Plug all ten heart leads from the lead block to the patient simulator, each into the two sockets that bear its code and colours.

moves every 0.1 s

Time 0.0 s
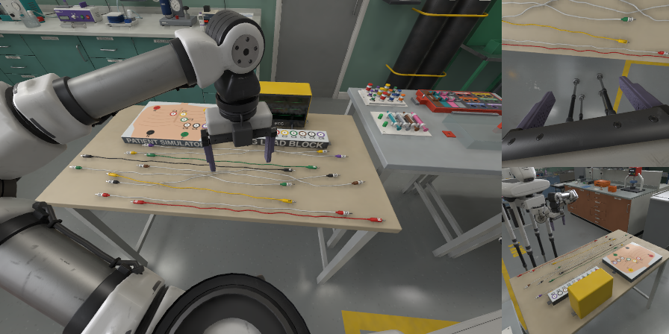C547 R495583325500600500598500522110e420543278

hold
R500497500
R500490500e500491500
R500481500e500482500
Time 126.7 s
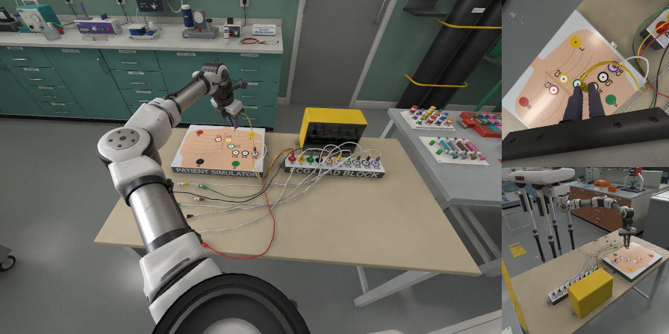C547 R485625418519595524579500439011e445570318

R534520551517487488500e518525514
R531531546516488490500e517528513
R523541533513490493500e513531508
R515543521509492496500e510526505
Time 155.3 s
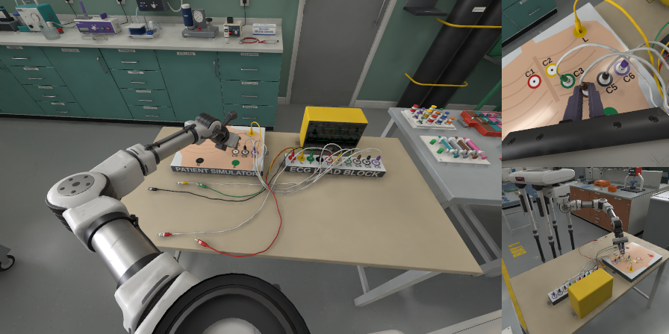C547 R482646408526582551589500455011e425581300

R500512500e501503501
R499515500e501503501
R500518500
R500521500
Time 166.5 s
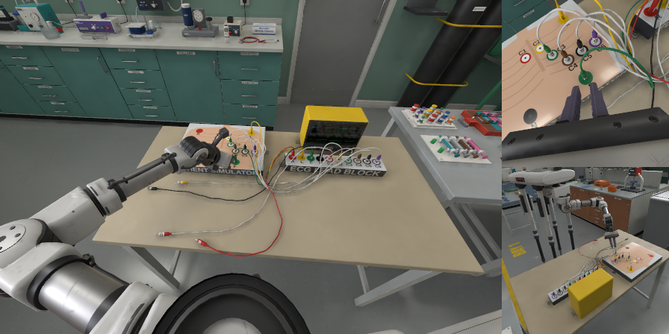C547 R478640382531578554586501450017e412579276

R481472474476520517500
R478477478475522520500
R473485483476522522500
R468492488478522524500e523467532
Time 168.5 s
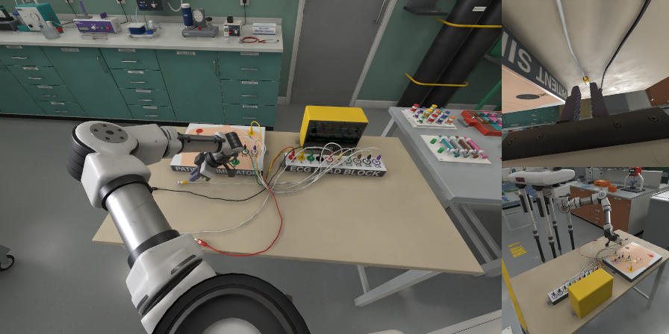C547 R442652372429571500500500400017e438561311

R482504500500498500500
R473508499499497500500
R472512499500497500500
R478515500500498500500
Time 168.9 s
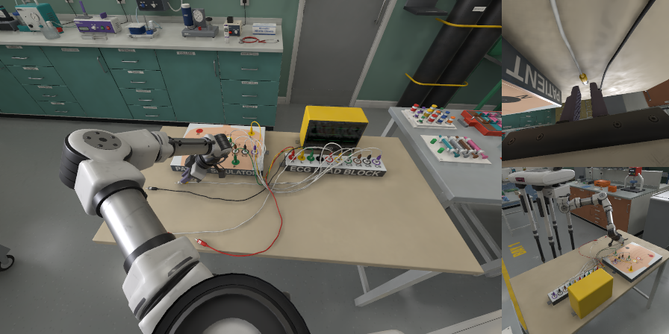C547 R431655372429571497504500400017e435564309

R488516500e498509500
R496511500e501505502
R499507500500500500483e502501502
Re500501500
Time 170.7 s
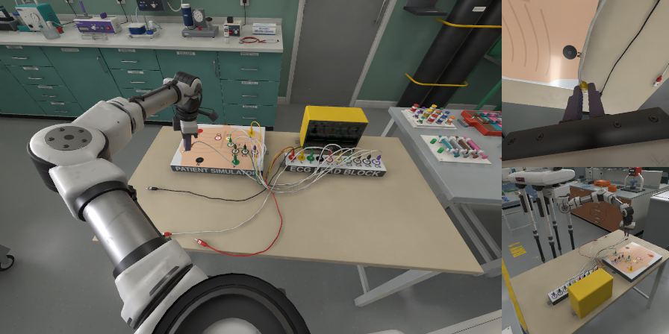C547 R440628386477597491537500407011e432559305

R530483541514481474500e503514508
R531486542516481475500
R532490543517480476500
R533495544518481478500
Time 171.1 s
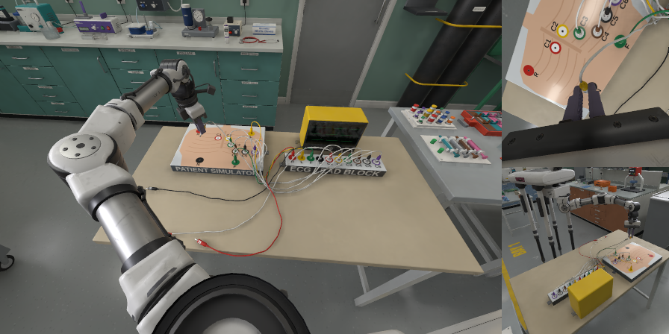C547 R453621402512599509561500420011e433565308

R534500546520481480500e496521499
R534506546521481481500
R531521542521481483500
R526536536520482485500
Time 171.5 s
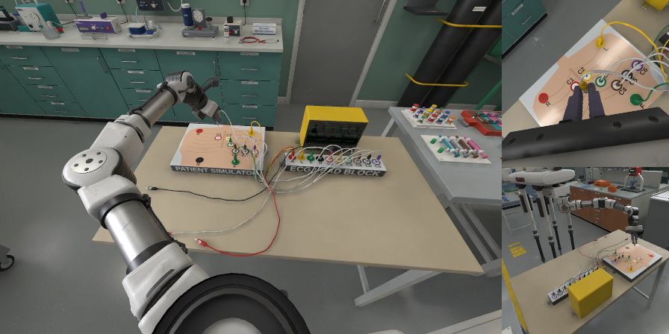C547 R466622421531586540579500439011e432575308

R518546524516486490500e495534493
R510546513512489494500
R504538505507494497500
R503527502
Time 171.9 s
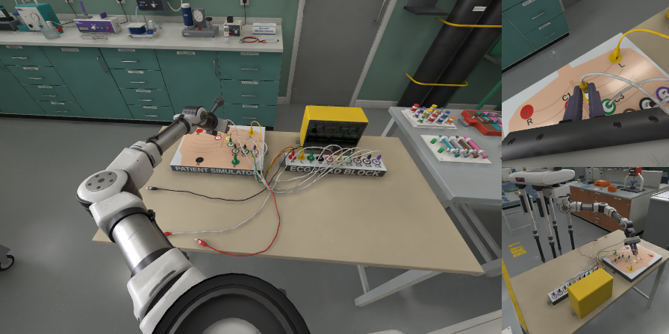C547 R473641430532571563590500455011e431588306

R501514501
hold
hold
hold
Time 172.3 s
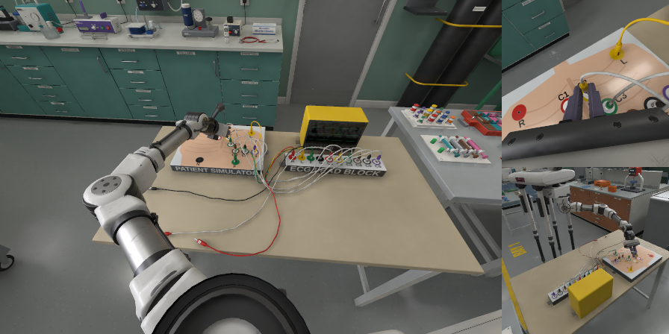C547 R473645430532571563589500455011e431590306

R501504499
R501507499
R501512499
R500514500
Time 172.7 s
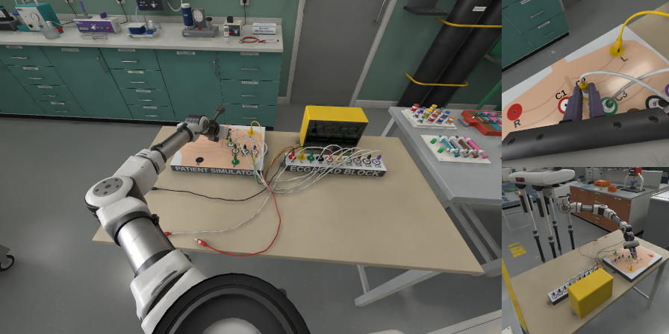C547 R473648430532570563589500455011e432591306

R500518500e503506502
R500520500
R500518500
hold
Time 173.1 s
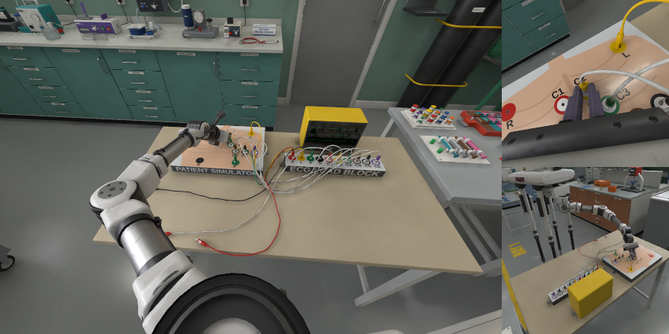C547 R473652431532569565589501455011e432594307

R500507500
R500500500
R500498500
hold
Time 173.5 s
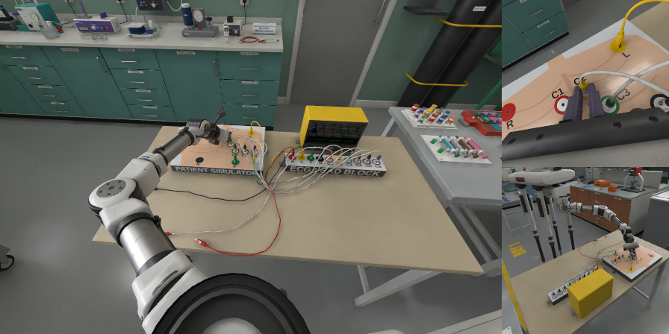C547 R473651430532571563589500455011e432593306

hold
R500498499500500500510
R500498499500500500506
hold
hold
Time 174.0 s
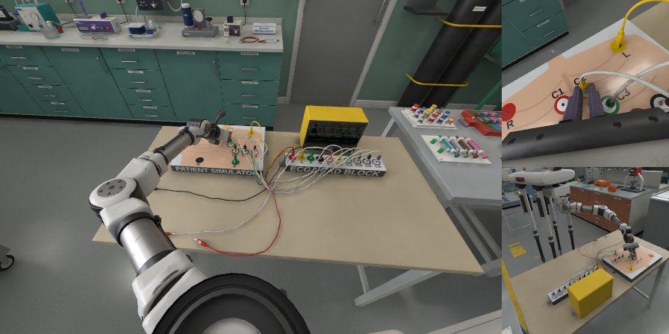C547 R473651430531571563589500455011e432593306

hold
hold
R498497497
R495491492
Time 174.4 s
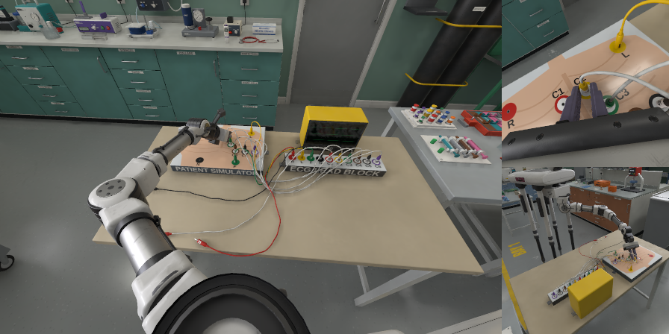C547 R473650429532571563589500455017e432593306

R491479482498501501500
R486468472495503503500e480473481
R482461463491507505500e480467480
R481461458486511508500e484463483
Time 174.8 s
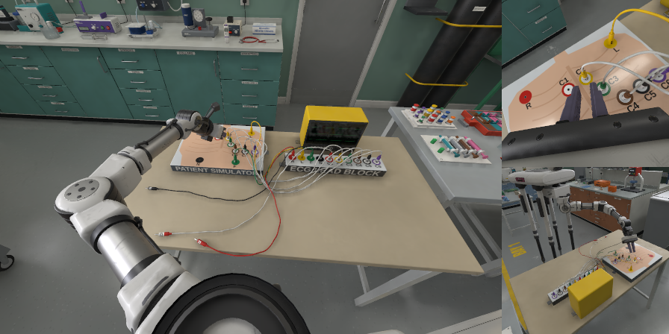C547 R468639419531576558588500452017e425584299

R482467453483514511500e491462489
R483476449481515514500e494463489
R484485447480516516500e498466493
R486493446480517517500e501469496
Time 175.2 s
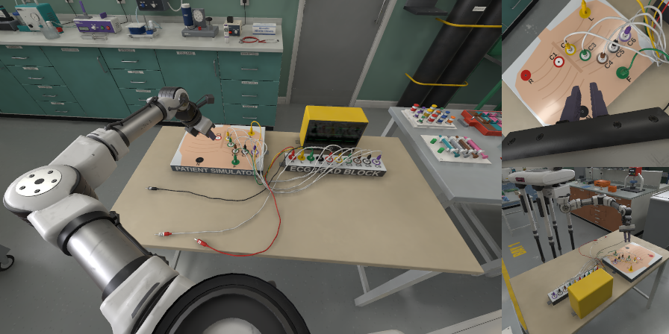C547 R460628400525592532577501436017e422569294

R486499446480517519500e503470497
R487502446481517520500e504471497
R487503448482517521500e505472497
R487506448483517523500e506473497
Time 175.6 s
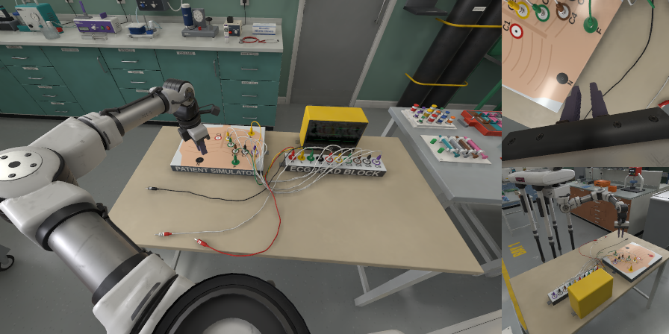C547 R456628381507600506562501422017e422558292

R488509449485517524500e507475498
R488512450486518524500e504485498
R488515451488517525500e501494498
R488517451489517525500e502494500
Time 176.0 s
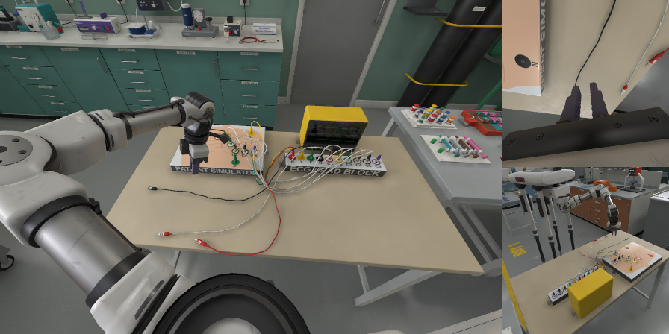C547 R450631361474596489542500409017e424551291

R489519450491516525500e505488501
R489520450493516525500
R489522449494516524500
R489524449495515523500
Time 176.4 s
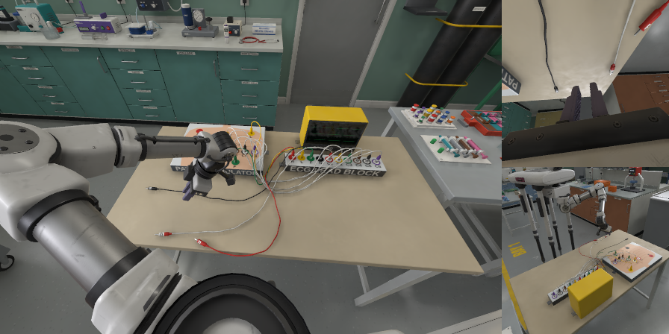C547 R445639338437577490517500401017e426547292

R490525451497513521500
R491525457499511517500
R493522467499508512500e504516514
R495518478499505506500e502513509
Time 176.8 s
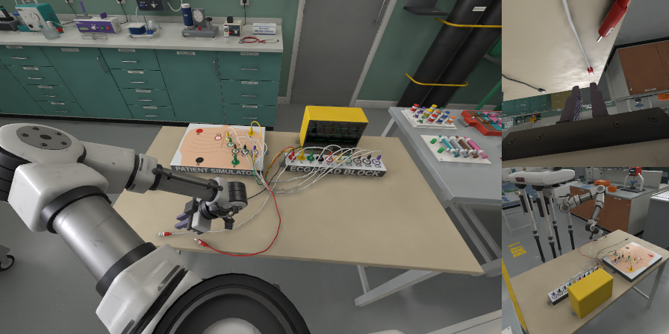C547 R442648321419559500501500400017e427552297

R498511488500502503500e500508505
R499506494e500504502
R500502498500500500500e501501501
R500500500e499499499
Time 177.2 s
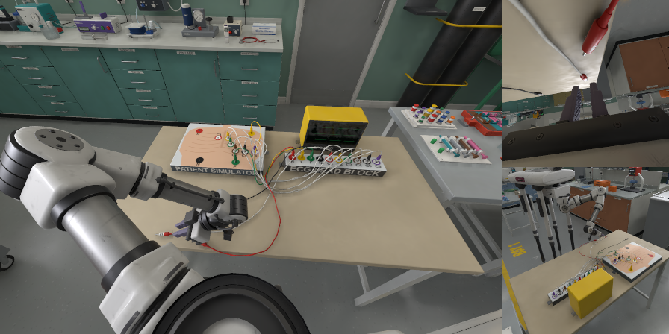C547 R441651318418557501498500400017e428555298

hold
R499500501
R491502501500498500500
R481504502500497500500
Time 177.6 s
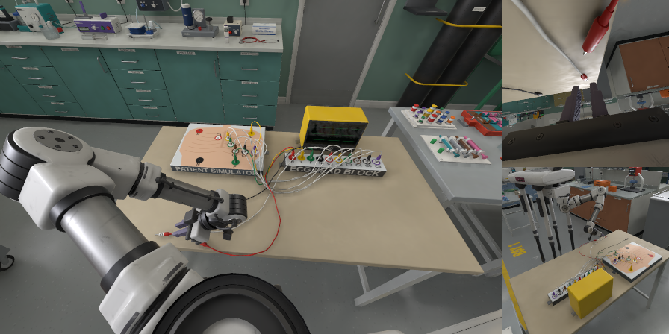C547 R441652318418557501498500400017e427555298

R472508502500495500500
R469511503500495500500e486507483
R476514502500496500500e484517483
R486515501e488518490
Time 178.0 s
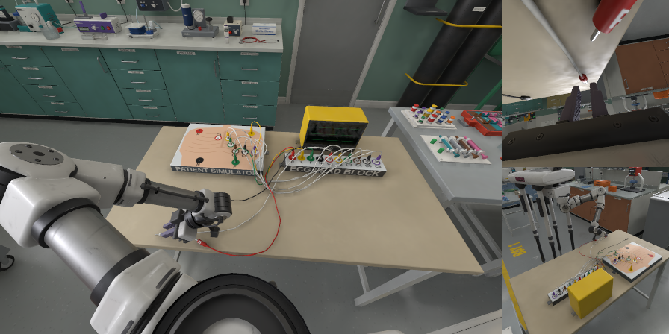C547 R429656319418557495505500400017e422557291

R495513500
R498508500500500500483
R500504500
hold
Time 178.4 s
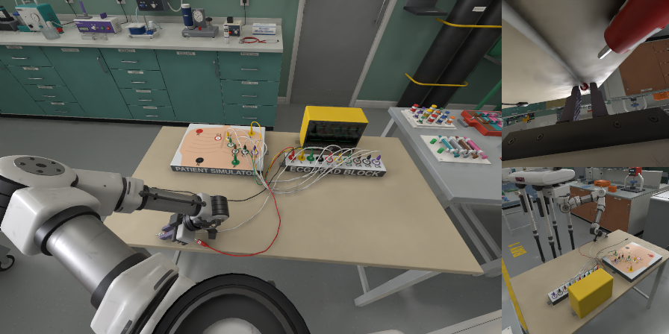C547 R428660319418557495506500400017e421561291

hold
hold
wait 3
R501491503501500499500
R502480507501499497500
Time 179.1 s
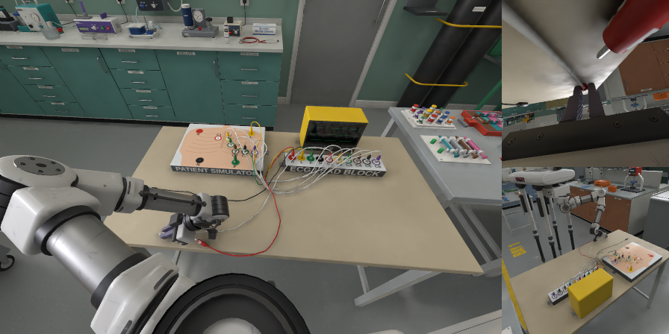C547 R428659319418557495506500400011e421561291

R504465516501495493500
R507456527501491488500
R511455540502487484500
R514461549503484481500e504485496
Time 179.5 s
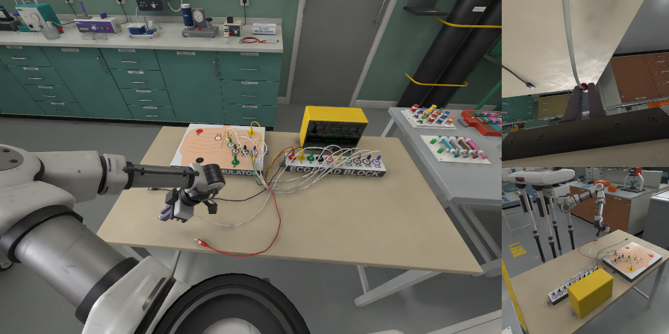C547 R430643329429569487517500402011e421550285

R517470555505482479500e504498506
R517476557507481479500e503508511
R517480556509481479500e503513514
R517481556510480479500e503517515
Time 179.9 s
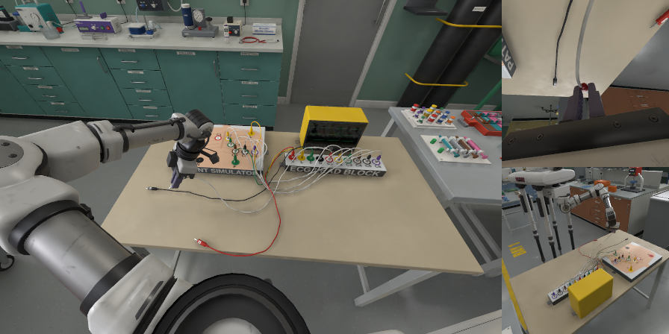C547 R437633351456587479543500410011e422551288

R517481556512479479500e504516515
R516482555514479480500e504515514
R516483555516479481500e505513514
R517484556517479482500
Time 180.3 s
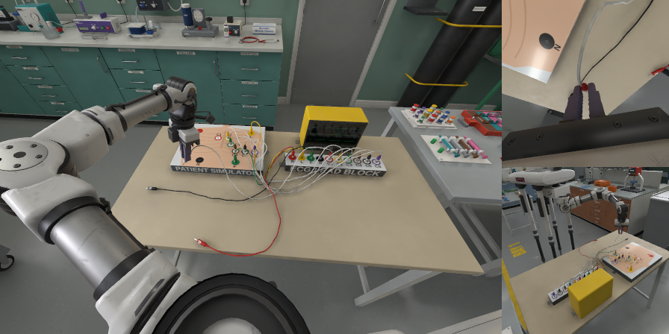C547 R444625374487599488567500426011e424557295

R517486557518478484500
R517489558518478485500
R518493559519479487500e508513514
R519495560520479488500e509513515
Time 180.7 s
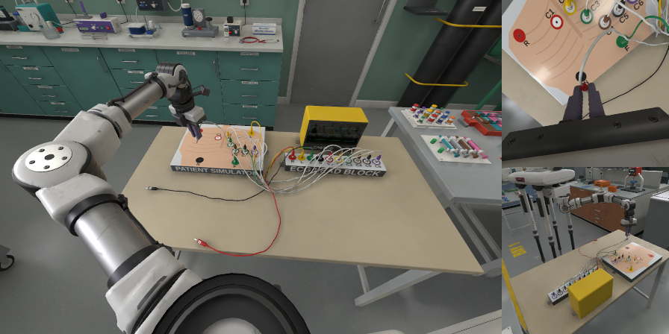C547 R451621397508599513586499448011e427563301

R519499561521480490500e510512515
R518505561521480492500
R517521557520481494500
R515537548518482495500
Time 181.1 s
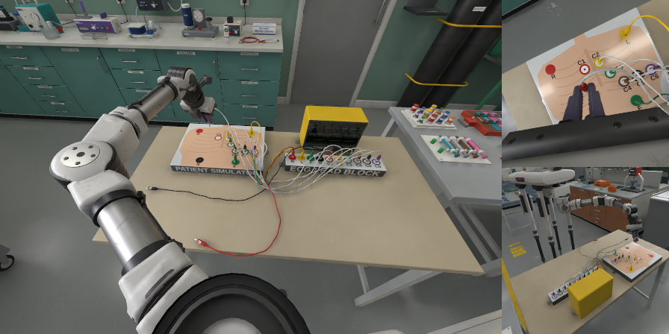C547 R458623421512590542596500473011e432570308

R510548532514486497500e506527508
R506549518510489499500e503522504
R503540507506494500500e502518503
R503528503e502512501
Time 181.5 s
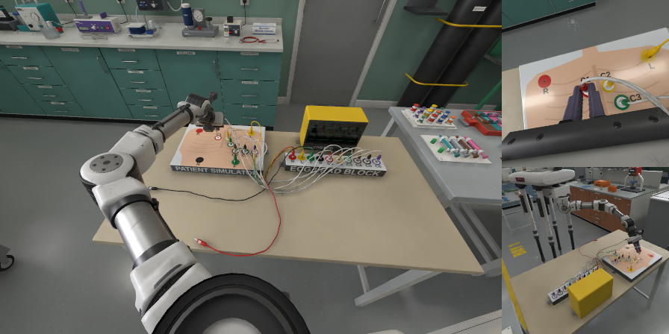C547 R461641430507582557599500489011e434579310

R501513501e501506500
R500505500
hold
hold
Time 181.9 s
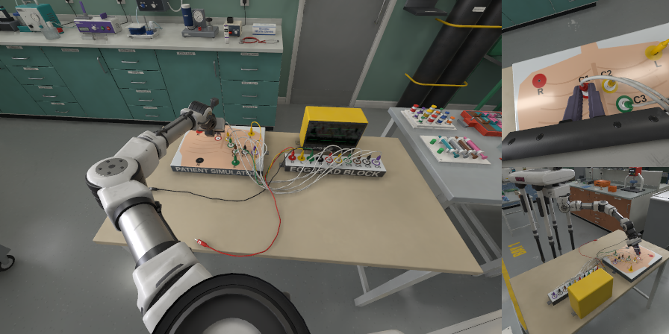C547 R461645431506582557599500489011e435582311

hold
R499503499
R499507499
R499511500
R500514500
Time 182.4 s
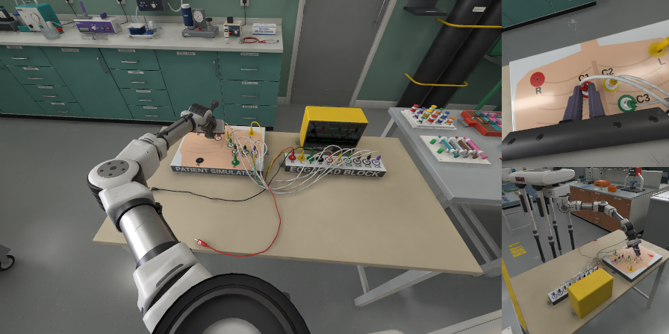C547 R461648431507582557599500488011e435583311

R500518500
R500521499
R500518500
hold
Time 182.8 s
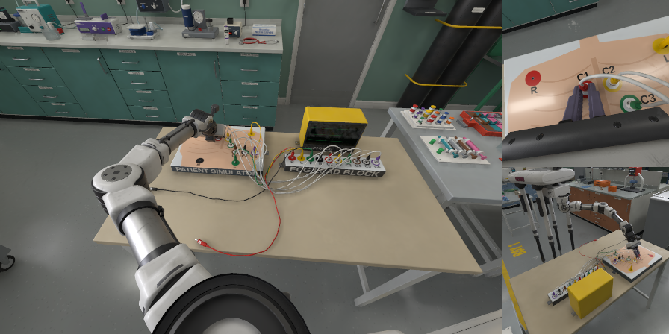C547 R461651431507580559599500488011e435586311

R499507499
R500500499
R500498499
hold
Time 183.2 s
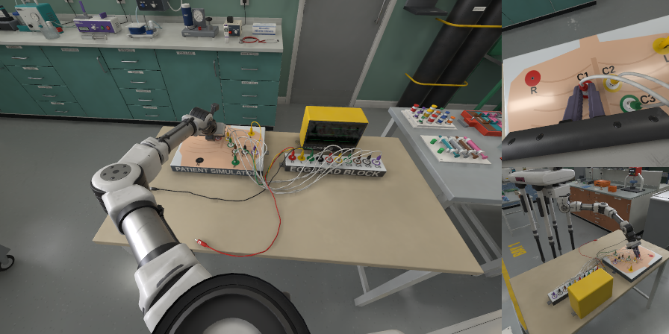C547 R461651430506582557599500488011e435586310

hold
R500499499500500500500
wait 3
R500499499500500500510
R500499499500500500506
hold
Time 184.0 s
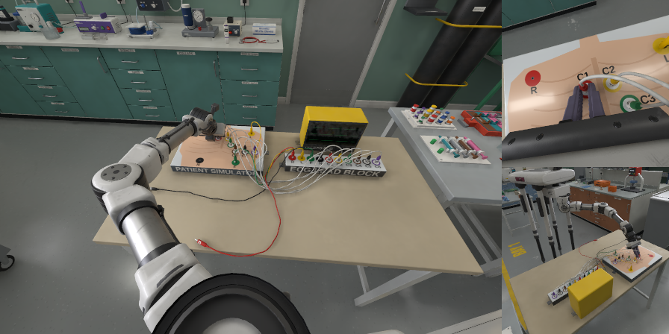C547 R461651430506581558599500488015e435586310

hold
hold
hold
R500497498
